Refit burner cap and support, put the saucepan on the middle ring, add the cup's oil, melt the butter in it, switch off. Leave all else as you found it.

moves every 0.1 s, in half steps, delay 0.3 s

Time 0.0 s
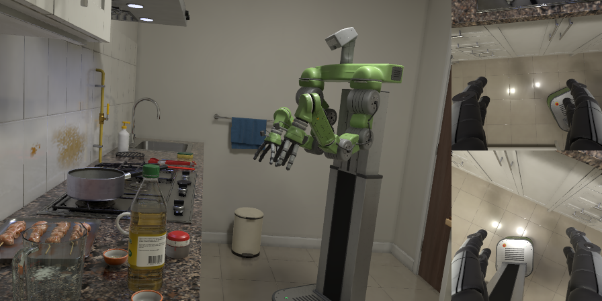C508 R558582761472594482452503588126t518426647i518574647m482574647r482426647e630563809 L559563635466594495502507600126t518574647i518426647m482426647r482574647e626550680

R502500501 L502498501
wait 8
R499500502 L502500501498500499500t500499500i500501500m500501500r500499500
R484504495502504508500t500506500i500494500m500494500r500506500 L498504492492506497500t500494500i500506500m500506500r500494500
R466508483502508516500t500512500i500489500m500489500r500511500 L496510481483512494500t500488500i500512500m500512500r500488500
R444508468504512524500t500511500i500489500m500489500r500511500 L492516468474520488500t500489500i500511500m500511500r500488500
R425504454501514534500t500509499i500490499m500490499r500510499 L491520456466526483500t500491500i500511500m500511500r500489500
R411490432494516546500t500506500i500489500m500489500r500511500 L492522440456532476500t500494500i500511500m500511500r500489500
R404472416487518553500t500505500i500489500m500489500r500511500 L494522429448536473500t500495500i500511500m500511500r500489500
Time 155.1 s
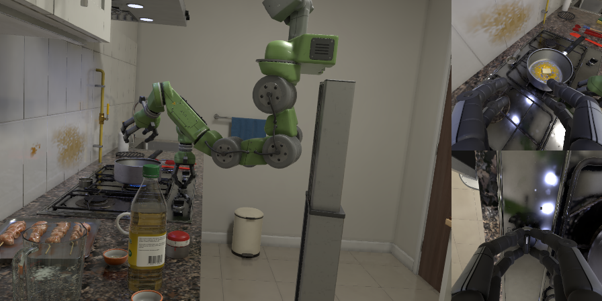C508 R460603682500600500401500486007t519490646i518513646m482512647r482488647e531561658 L418547629455567559579500561065t518540646i518460646m482460646r482540647e507546566

hold
hold
hold
hold
hold
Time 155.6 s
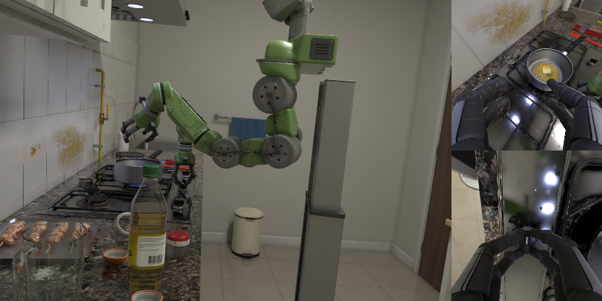C508 R460603682500600500401500486006t519490646i518513646m482512647r482488647e531561658 L418547629455567559579500561065t518540646i518460646m482460646r482540647e507546566

hold
hold
hold
hold
hold
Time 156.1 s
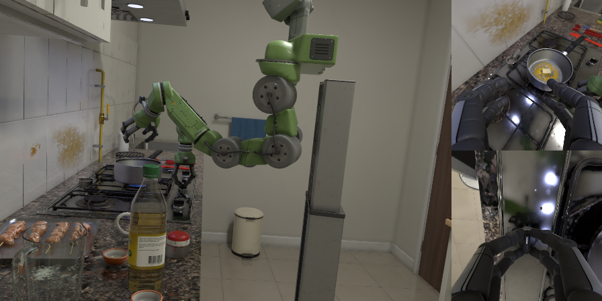C508 R460603682500600500401500486007t519490646i518513646m482512647r482488647e531561658 L418547629455567559579500561065t518540646i518460646m482460646r482540647e507546566

hold
hold
hold
hold
hold
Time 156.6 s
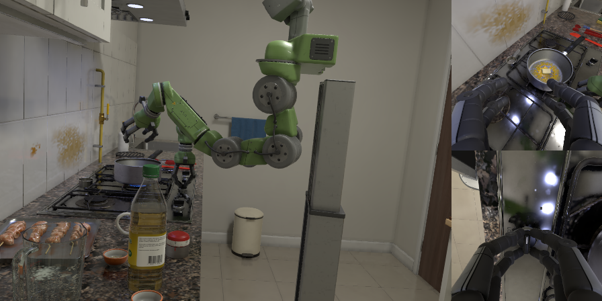C508 R460603682500600500401500486007t519490646i518513646m482512647r482488647e531561658 L418547629455567559579500561065t518540646i518460646m482460646r482540647e507546566

hold
hold
hold
hold
hold
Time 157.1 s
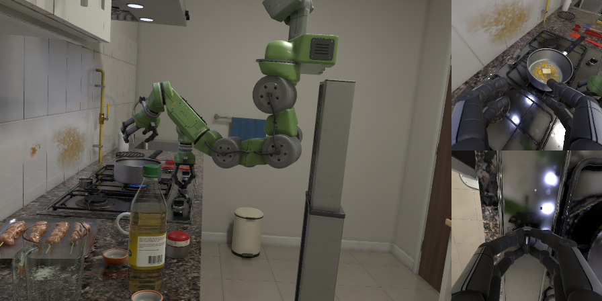C508 R460603682500600500401500486007t519490646i518513646m482512647r482488647e531561658 L418547629455567559579500561065t518540646i518460646m482460646r482540647e507546566

hold
hold
hold
hold
hold
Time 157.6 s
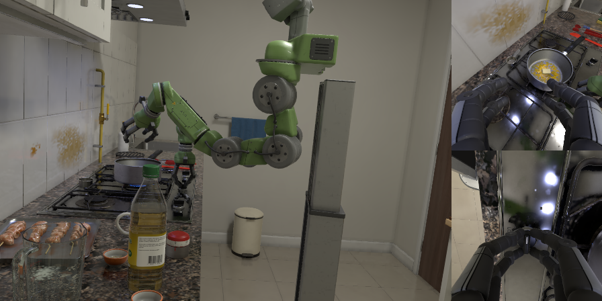C508 R460603682500600500401500486007t519490646i518513646m482512647r482488647e531561658 L418547629455567559579500561065t518540646i518460646m482460646r482540647e507546566

hold
hold
hold
hold
hold
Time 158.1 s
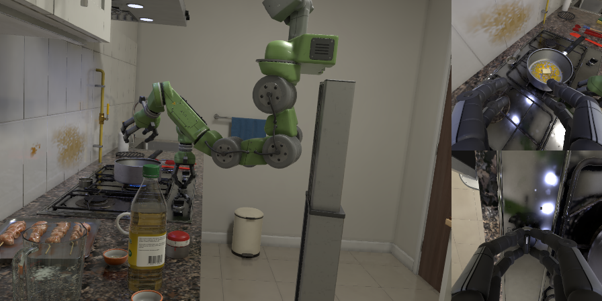C508 R460603682500600500401500486007t519490646i518513646m482512647r482488647e531561658 L418547629455567559579500561065t518540646i518460646m482460646r482540647e507546566

hold
hold
hold
hold
hold
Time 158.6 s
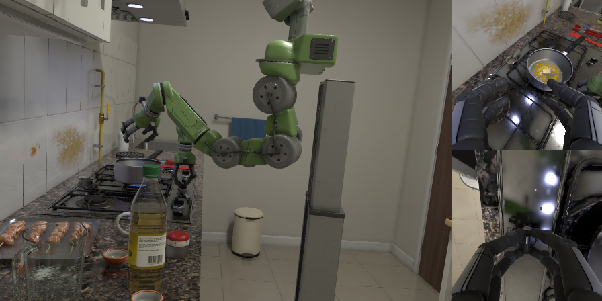C508 R460603682500600500401500486007t519490646i518513646m482512647r482488647e531561658 L418547629455567559579500561065t518540646i518460646m482460646r482540647e507546566

hold
hold
hold
hold
hold
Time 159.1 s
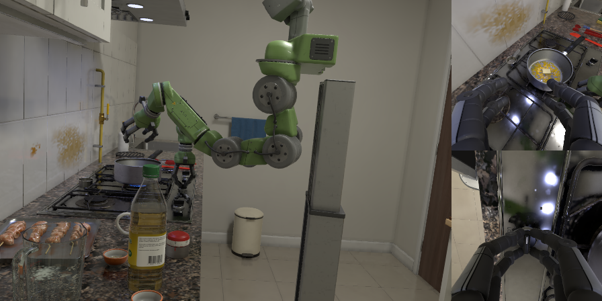C508 R460603682500600500401500486007t519490646i518513646m482512647r482488647e531561658 L418547629455567559579500561065t518540646i518460646m482460646r482540647e507546566

hold
hold
hold
hold
hold
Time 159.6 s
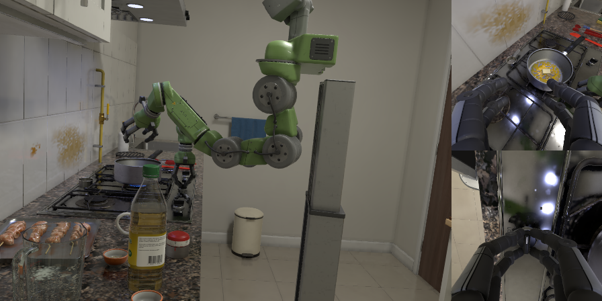C508 R460603682500600500401500486007t519490646i518513646m482512647r482488647e531561658 L418547629455567559579500561065t518540646i518460646m482460646r482540647e507546566

hold
hold
hold
hold
hold
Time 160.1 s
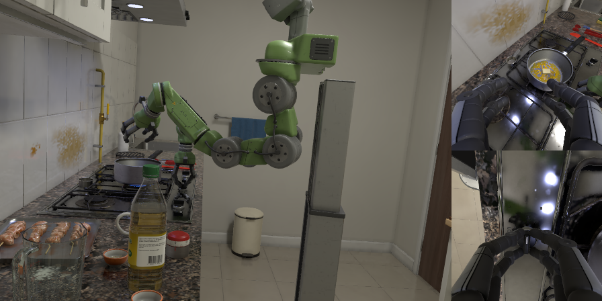C508 R460603682500600500401500486007t519490646i518513646m482512647r482488647e531561658 L418547629455567559579500561065t518540646i518460646m482460646r482540647e507546566

hold
hold
hold
hold
hold
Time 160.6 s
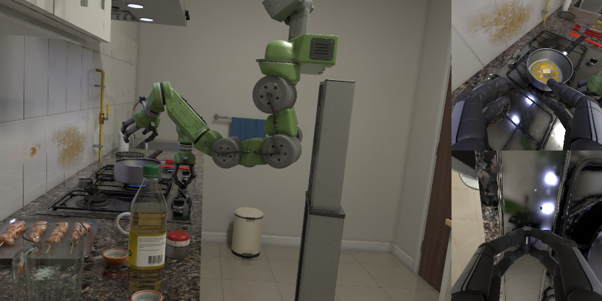C508 R460603682500600500401500486007t519490646i518513646m482512647r482488647e531561658 L418547629455567559579500561065t518540646i518460646m482460646r482540647e507546566

hold
hold
hold
hold
hold
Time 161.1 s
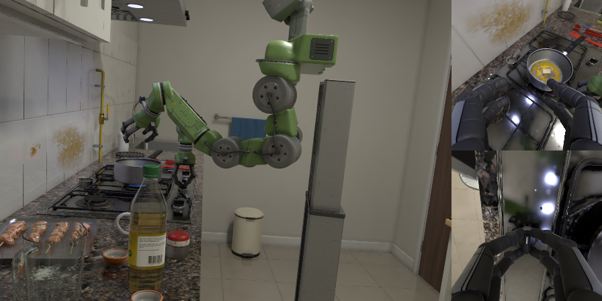C508 R460603682500600500401500486006t519490646i518513646m482512647r482488647e531561658 L418547629455567559579500561065t518540646i518460646m482460646r482540647e507546566

hold
hold
hold
hold
hold
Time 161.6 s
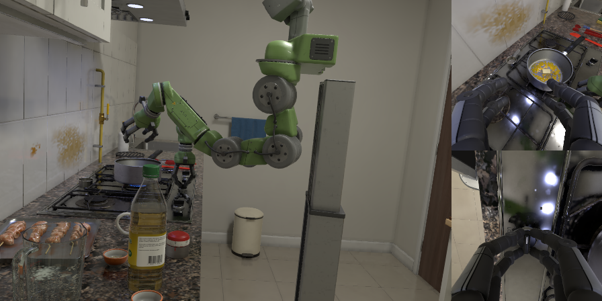C508 R460603682500600500401500486007t519490646i518513646m482512647r482488647e531561658 L418547629455567559579500561065t518540646i518460646m482460646r482540647e507546566

hold
hold
hold
hold
hold
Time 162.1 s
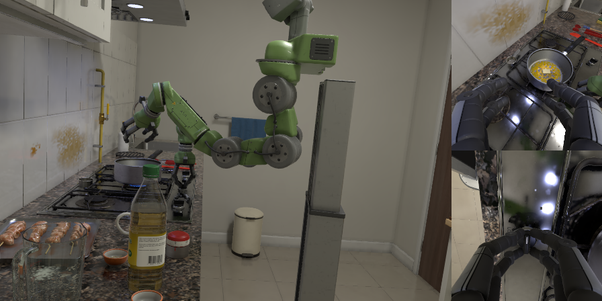C508 R460603682500600500401500486007t519490646i518513646m482512647r482488647e531561658 L418547629455567559579500561065t518540646i518460646m482460646r482540647e507546566

hold
hold
hold
hold
hold
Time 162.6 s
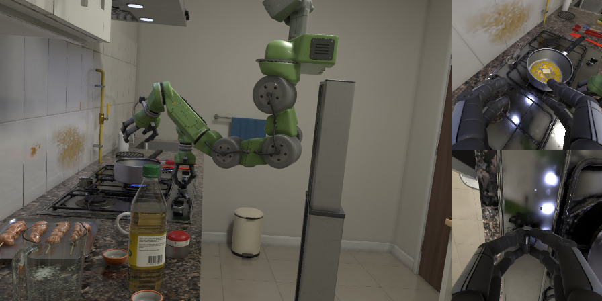C508 R460603682500600500401500486007t519490646i518513646m482512647r482488647e531561658 L418547629455567559579500561065t518540646i518460646m482460646r482540647e507546566

hold
hold
hold
hold
hold
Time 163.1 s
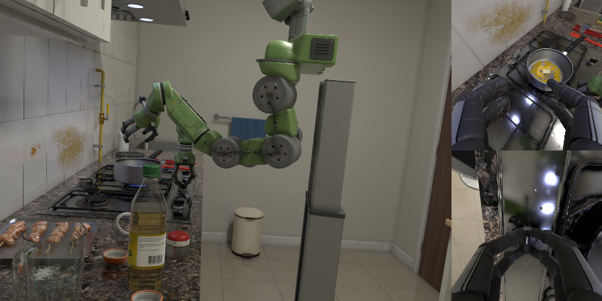C508 R460603682500600500401500486007t519490646i518513646m482512647r482488647e531561658 L418547629455567559579500561065t518540646i518460646m482460646r482540647e507546566

hold
hold
hold
hold
hold
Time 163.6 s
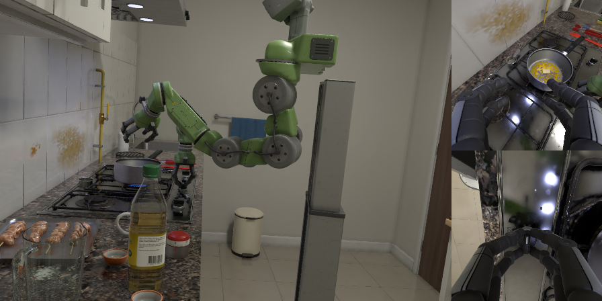C508 R460603682500600500401500486007t519490646i518513646m482512647r482488647e531561658 L418547629455567559579500561065t518540646i518460646m482460646r482540647e507546566

hold
hold
hold
hold
hold
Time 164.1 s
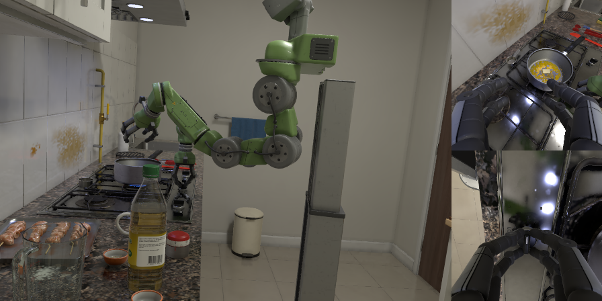C508 R460603682500600500401500486007t519490646i518513646m482512647r482488647e531561658 L418547629455567559579500561065t518540646i518460646m482460646r482540647e507546566

hold
hold
hold
hold
hold
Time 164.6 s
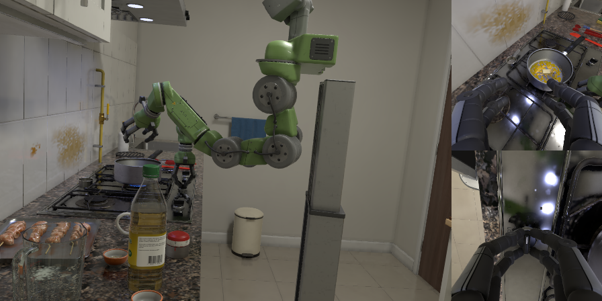C508 R460603682500600500401500486007t519490646i518513646m482512647r482488647e531561658 L418547629455567559579500561065t518540646i518460646m482460646r482540647e507546566

hold
hold
hold
hold
hold
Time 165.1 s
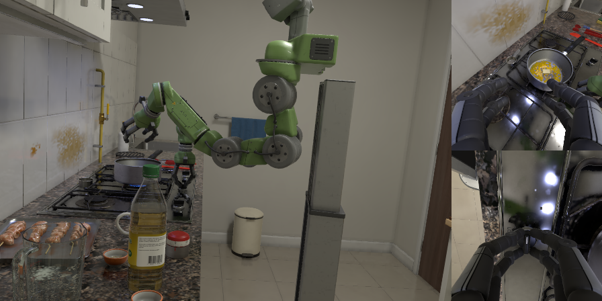C508 R460603682500600500401500486007t519490646i518513646m482512647r482488647e531561658 L418547629455567559579500561065t518540646i518460646m482460646r482540647e507546566

hold
hold
hold
hold
hold
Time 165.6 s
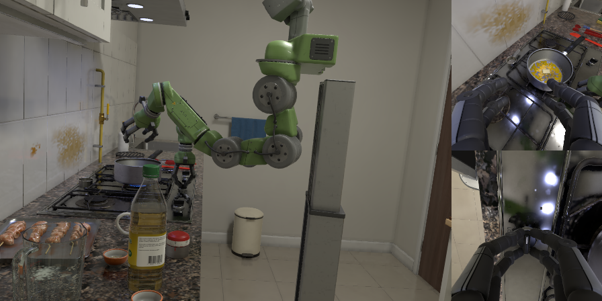C508 R460603682500600500401500486007t519490646i518513646m482512647r482488647e531561658 L418547629455567559579500561065t518540646i518460646m482460646r482540647e507546566

hold
hold
hold
hold
hold
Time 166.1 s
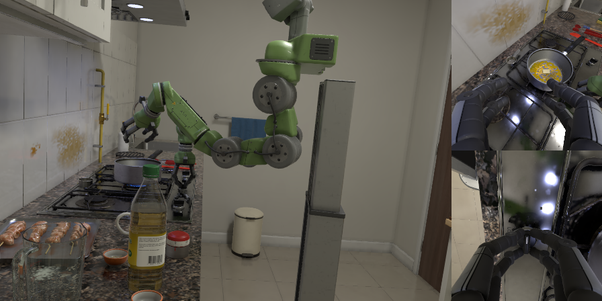C508 R460603682500600500401500486007t519490646i518513646m482512647r482488647e531561658 L418547629455567559579500561065t518540646i518460646m482460646r482540647e507546566

hold
hold
hold
hold
hold
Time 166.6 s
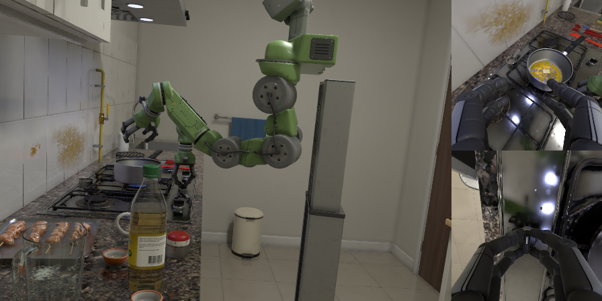C508 R460603682500600500401500486006t519490646i518513646m482512647r482488647e531561658 L418547629455567559579500561065t518540646i518460646m482460646r482540647e507546566

hold
hold
hold
hold
hold
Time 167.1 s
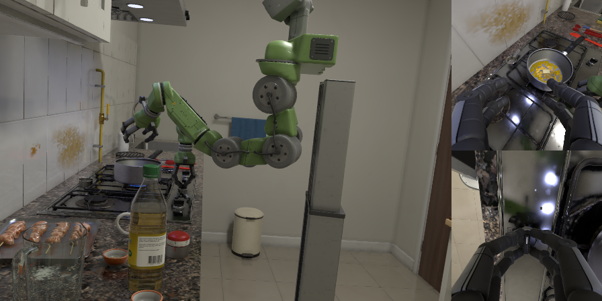C508 R460603682500600500401500486007t519490646i518513646m482512647r482488647e531561658 L418547629455567559579500561065t518540646i518460646m482460646r482540647e507546566

hold
hold
hold
hold
hold
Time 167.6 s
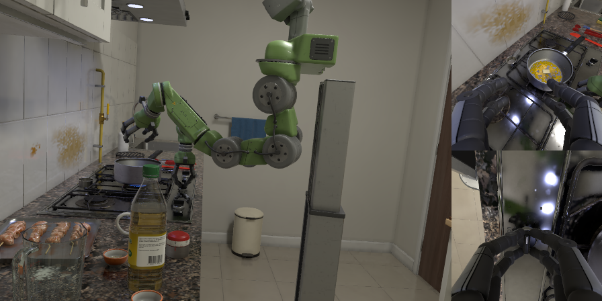C508 R460603682500600500401500486007t519490646i518513646m482512647r482488647e531561658 L418547629455567559579500561065t518540646i518460646m482460646r482540647e507546566

hold
hold
hold
hold
hold
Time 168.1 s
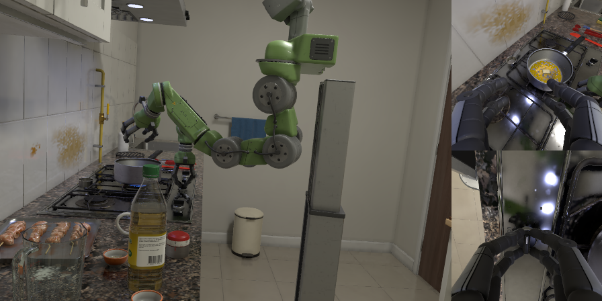C508 R460603682500600500401500486007t519490646i518513646m482512647r482488647e531561658 L418547629455567559579500561065t518540646i518460646m482460646r482540647e507546566

hold
hold
hold
hold
hold
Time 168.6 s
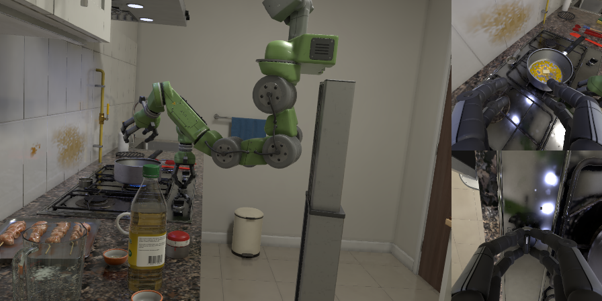C508 R460603682500600500401500486007t519490646i518513646m482512647r482488647e531561658 L418547629455567559579500561065t518540646i518460646m482460646r482540647e507546566

hold
hold
hold
hold
hold
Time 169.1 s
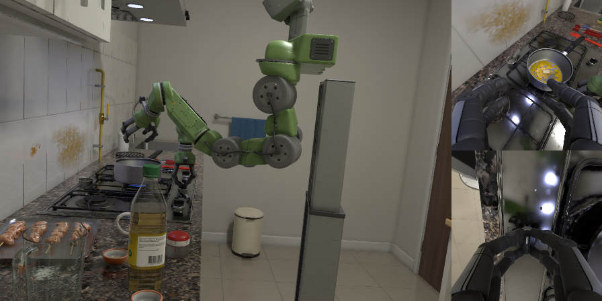C508 R460603682500600500401500486006t519490646i518513646m482512647r482488647e531561658 L418547629455567559579500561065t518540646i518460646m482460646r482540647e507546566

hold
hold
hold
hold
hold
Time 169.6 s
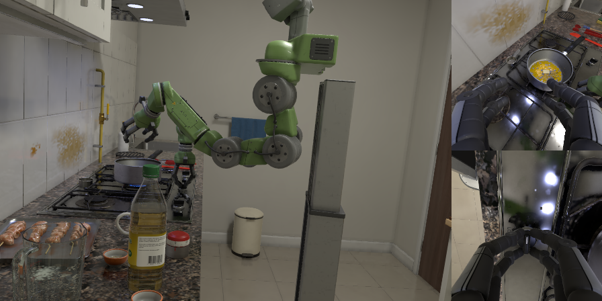C508 R460603682500600500401500486006t519490646i518513646m482512647r482488647e531561658 L418547629455567559579500561065t518540646i518460646m482460646r482540647e507546566

hold
hold
hold
hold
hold
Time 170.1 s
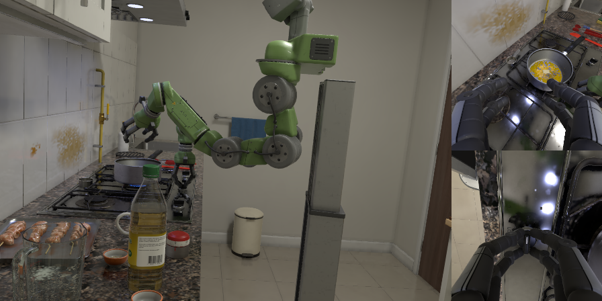C508 R460603682500600500401500486007t519490646i518513646m482512647r482488647e531561658 L418547629455567559579500561065t518540646i518460646m482460646r482540647e507546566

hold
hold
hold
hold
hold
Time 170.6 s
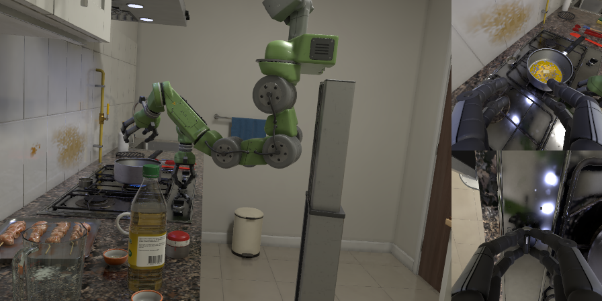C508 R460603682500600500401500486007t519490646i518513646m482512647r482488647e531561658 L418547629455567559579500561065t518540646i518460646m482460646r482540647e507546566

hold
hold
hold
hold
hold
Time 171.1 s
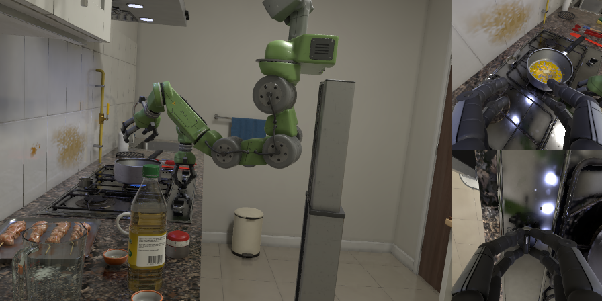C508 R460603682500600500401500486006t519490646i518513646m482512647r482488647e531561658 L418547629455567559579500561065t518540646i518460646m482460646r482540647e507546566

hold
hold
hold
hold
hold
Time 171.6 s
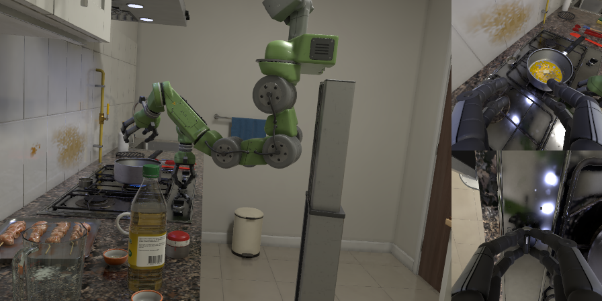C508 R460603682500600500401500486007t519490646i518513646m482512647r482488647e531561658 L418547629455567559579500561065t518540646i518460646m482460646r482540647e507546566

hold
hold
hold
hold
hold
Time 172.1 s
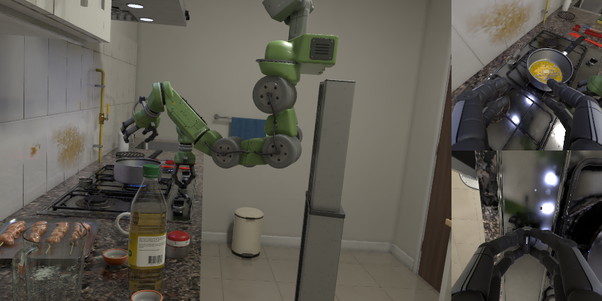C508 R460603682500600500401500486006t519490646i518513646m482512647r482488647e531561658 L418547629455567559579500561065t518540646i518460646m482460646r482540647e507546566

hold
hold
hold
hold
hold
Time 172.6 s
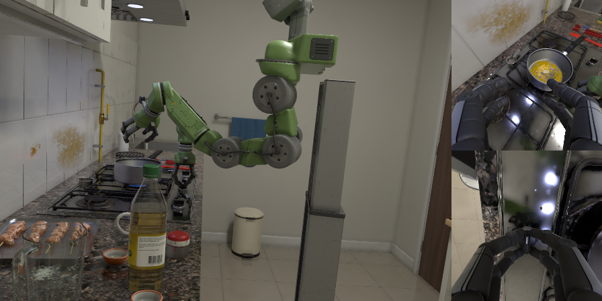C508 R460603682500600500401500486007t519490646i518513646m482512647r482488647e531561658 L418547629455567559579500561065t518540646i518460646m482460646r482540647e507546566

hold
hold
hold
hold
hold
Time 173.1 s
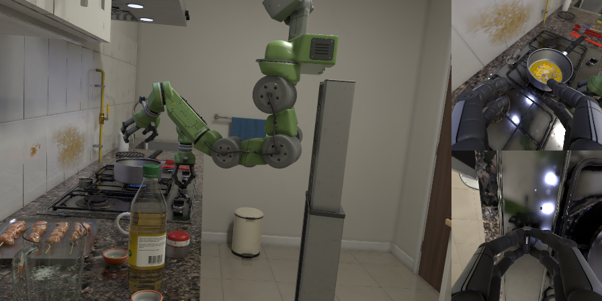C508 R460603682500600500401500486007t519490646i518513646m482512647r482488647e531561658 L418547629455567559579500561065t518540646i518460646m482460646r482540647e507546566

hold
hold
hold
hold
hold
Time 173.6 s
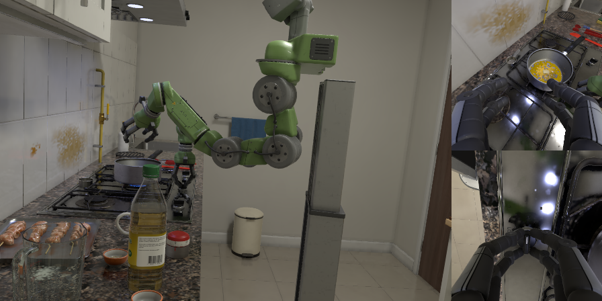C508 R460603682500600500401500486006t519490646i518513646m482512647r482488647e531561658 L418547629455567559579500561065t518540646i518460646m482460646r482540647e507546566

hold
hold
hold
hold
hold
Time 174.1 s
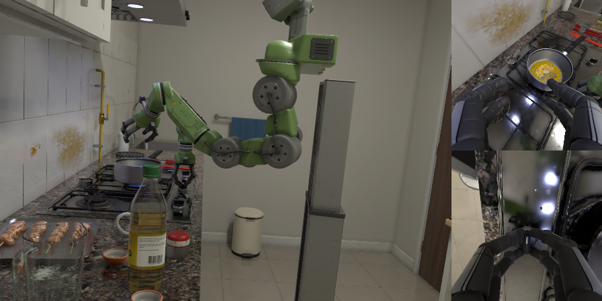C508 R460603682500600500401500486007t519490646i518513646m482512647r482488647e531561658 L418547629455567559579500561065t518540646i518460646m482460646r482540647e507546566

hold
hold
hold
hold
hold
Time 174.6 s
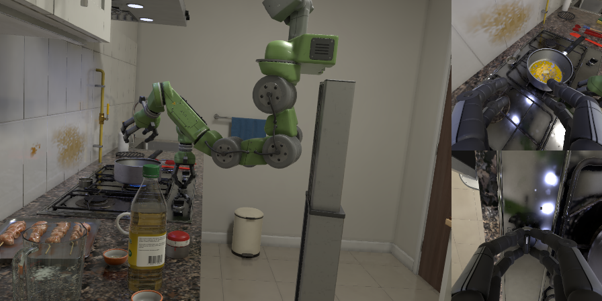C508 R460603682500600500401500486007t519490646i518513646m482512647r482488647e531561658 L418547629455567559579500561065t518540646i518460646m482460646r482540647e507546566

hold
hold
hold
hold
hold
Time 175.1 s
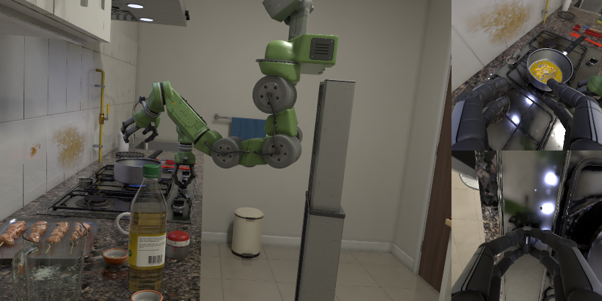C508 R460603682500600500401500486007t519490646i518513646m482512647r482488647e531561658 L418547629455567559579500561065t518540646i518460646m482460646r482540647e507546566

hold
hold
hold
hold
hold
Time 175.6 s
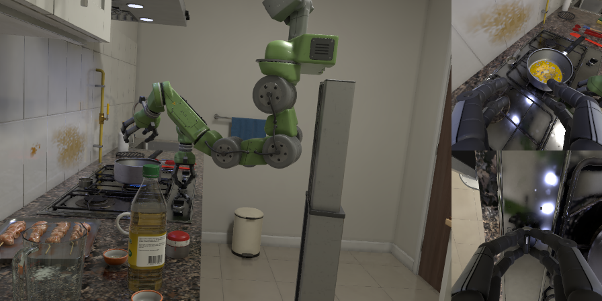C508 R460603682500600500401500486006t519490646i518513646m482512647r482488647e531561658 L418547629455567559579500561065t518540646i518460646m482460646r482540647e507546566

hold
hold
hold
hold
hold
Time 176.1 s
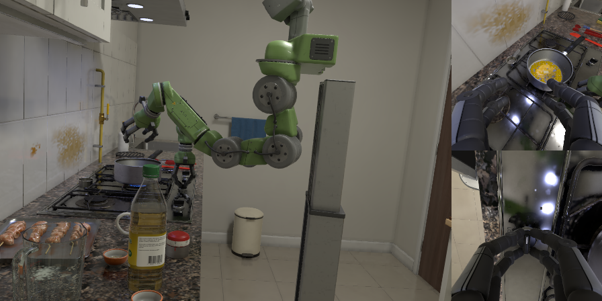C508 R460603682500600500401500486006t519490646i518513646m482512647r482488647e531561658 L418547629455567559579500561065t518540646i518460646m482460646r482540647e507546566

hold
hold
hold
hold
hold
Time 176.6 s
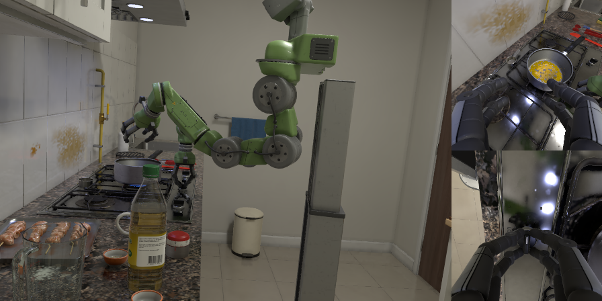C508 R460603682500600500401500486007t519490646i518513646m482512647r482488647e531561658 L418547629455567559579500561065t518540646i518460646m482460646r482540647e507546566

hold
hold
hold
hold
hold
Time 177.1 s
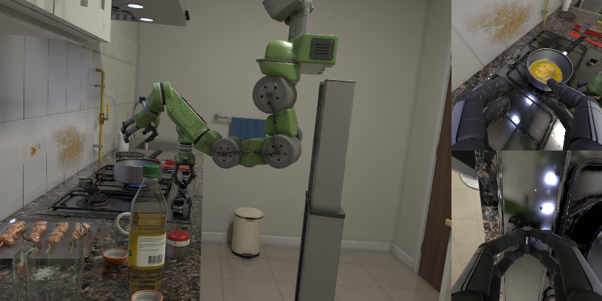C508 R460603682500600500401500486006t519490646i518513646m482512647r482488647e531561658 L418547629455567559579500561065t518540646i518460646m482460646r482540647e507546566

hold
hold
hold
hold
hold
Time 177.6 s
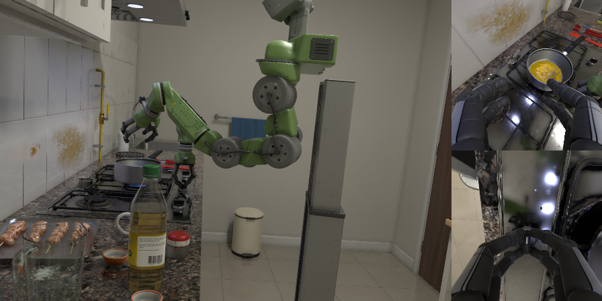C508 R460603682500600500401500486007t519490646i518513646m482512647r482488647e531561658 L418547629455567559579500561065t518540646i518460646m482460646r482540647e507546566

hold
hold
hold
hold
hold
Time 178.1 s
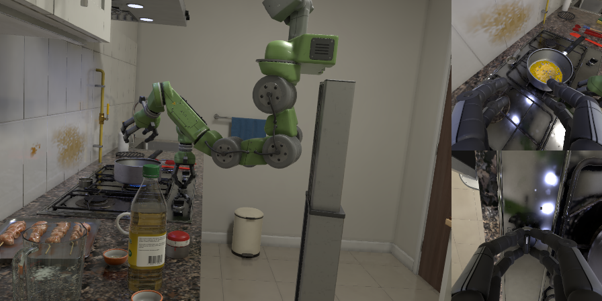C508 R460603682500600500401500486007t519490646i518513646m482512647r482488647e531561658 L418547629455567559579500561065t518540646i518460646m482460646r482540647e507546566

hold
hold
hold
hold
hold
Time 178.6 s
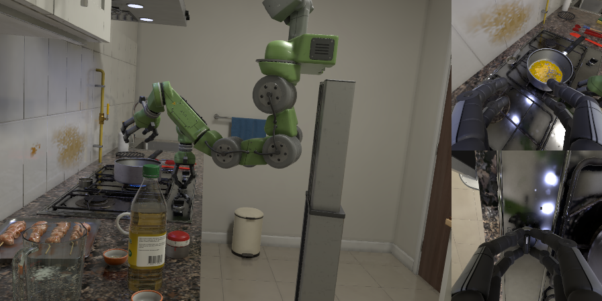C508 R460603682500600500401500486007t519490646i518513646m482512647r482488647e531561658 L418547629455567559579500561065t518540646i518460646m482460646r482540647e507546566

hold
hold
hold
hold
hold
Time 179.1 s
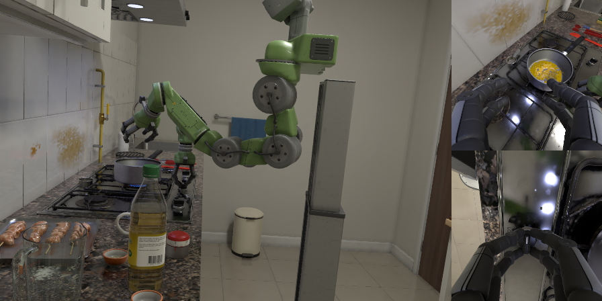C508 R460603682500600500401500486006t519490646i518513646m482512647r482488647e531561658 L418547629455567559579500561065t518540646i518460646m482460646r482540647e507546566

R501498496498522499500
R501498496498548499500
R501498496500566500500
R501500496500580500500e497498501 Le499498502
R501500496498592499500
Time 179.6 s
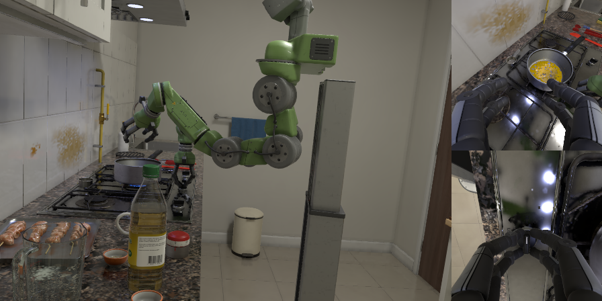C508 R460603682500600500400500502007t519490646i518513646m482512647r482488647e531559658 L418547629455567559579500561065t518540646i518460646m482460646r482540647e507546566

R501498496498598499500
R501500496500600500500
R501500496499600502500e503484499
R501498496499596502500
R499500497498588499500
